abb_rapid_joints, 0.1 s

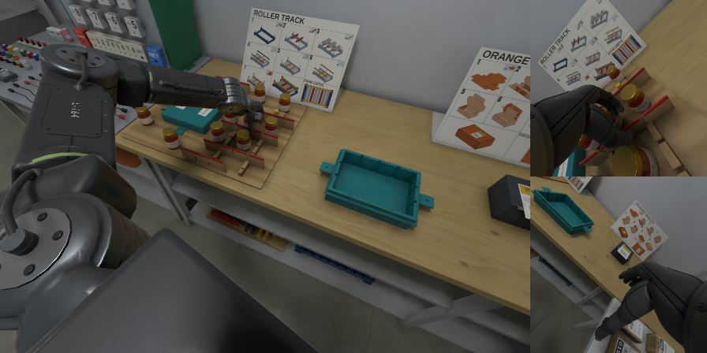R joints 46 122 -54 127 109 -37 -6, 356 -422 243, 0 0 -100, 97 25 0, 81, tips 13 -10 103, 18 89 104, 3 90 105, -11 90 102, -24 88 86. L joints 96 66 -123 88 55 -32 59, 584 429 81, 7 1 -100, -98 -20 -7, 34, tips 12 -16 104, 20 -62 105, 5 -63 105, -8 -34 56, -18 -33 50. Torso joints 722. Base. Head 36 52. Camera 113 44 585, 49 36 -79, 59 -81 0
T_ROB_R: MoveAbsJ [46.2,121.5,-54.5,127.5,108.8,-37.5,-6.2], vmax, fine, tool0;
T_ROB_R: g_MoveTo 80.6;
T_ROB_R: Set_thumb [12.5,-10.4,103.3];
T_ROB_R: Set_index [17.7,89.0,104.3];
T_ROB_R: Set_middle [3.3,89.6,105.3];
T_ROB_R: Set_ring [-10.5,89.9,102.2];
T_ROB_R: Set_little [-23.7,87.8,85.8];
T_ROB_L: MoveAbsJ [96.0,66.3,-122.6,87.6,54.5,-32.3,59.2], vmax, fine, tool0;
T_ROB_L: g_MoveTo 34.1;
T_ROB_L: Set_thumb [12.2,-15.8,104.3];
T_ROB_L: Set_index [19.6,-62.4,105.3];
T_ROB_L: Set_middle [5.3,-62.7,105.2];
T_ROB_L: Set_ring [-8.3,-33.5,55.7];
T_ROB_L: Set_little [-17.8,-32.8,50.3];
Set_torso [721.6];
Set_base [0.0,0.0,0.0];
Set_head [36.2,52.1];

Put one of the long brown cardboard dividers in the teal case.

T_ROB_L: MoveAbsJ [94.7,65.9,-122.5,87.1,53.3,-31.4,60.5], vmax, fine, tool0;
T_ROB_L: g_MoveTo 28.2;
T_ROB_L: Set_thumb [12.2,-19.8,104.3];
T_ROB_L: Set_index [19.6,-58.4,105.3];
T_ROB_L: Set_middle [5.2,-58.7,105.2];
T_ROB_L: Set_little [-18.0,-33.3,50.0];
Set_base [0.1,0.0,0.0];
